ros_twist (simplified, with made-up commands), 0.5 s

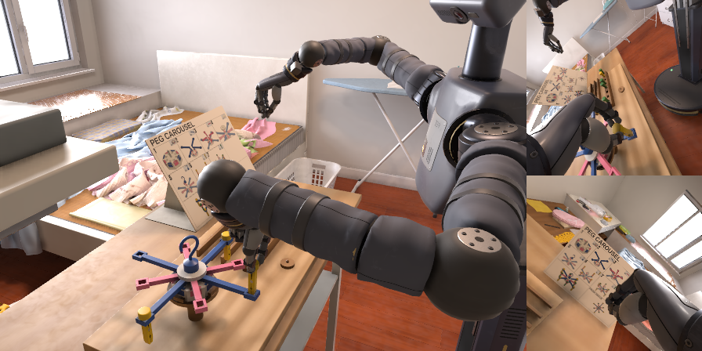R 549 -268 1146, 14 -2 -99, 99 -9 15, 0, tips 13 41 123, 22 48 125, 4 50 125, -12 51 122, -27 53 109. L 458 328 1047, 4 0 -100, 11 99 0, 14, tips 15 -31 124, 23 -59 125, 6 -61 125, -10 -43 56, -22 -42 51. Base. Camera 328 914 1486, 17 -89 -41, -98 -19 0

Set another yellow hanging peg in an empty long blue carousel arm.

right_twist: {linear: {x: 0.000, y: 0.000, z: 0.000}, angular: {x: 0.00, y: 0.00, z: 0.00}}
right_gripper: {position: 0.000}
right_thumb: {thumb_x: 0.000, thumb_y: 0.000, thumb_z: 0.000}
right_index: {index_x: 0.000, index_y: 0.000, index_z: 0.000}
right_middle: {middle_x: 0.000, middle_y: 0.000, middle_z: 0.000}
right_ring: {ring_x: 0.000, ring_y: 0.000, ring_z: 0.000}
right_little: {little_x: 0.000, little_y: 0.000, little_z: 0.000}
left_twist: {linear: {x: 0.005, y: 0.002, z: -0.008}, angular: {x: -0.03, y: 0.05, z: 0.00}}
left_gripper: {position: 0.000}
left_thumb: {thumb_x: -0.003, thumb_y: 0.000, thumb_z: 0.002}
left_index: {index_x: 0.000, index_y: 0.000, index_z: 0.000}
left_middle: {middle_x: 0.000, middle_y: 0.002, middle_z: 0.000}
left_ring: {ring_x: 0.000, ring_y: 0.000, ring_z: 0.000}
left_little: {little_x: 0.000, little_y: 0.000, little_z: 0.000}
cmd_vel: {linear: {x: 0.000, y: 0.000}, angular: {z: 0.000}}
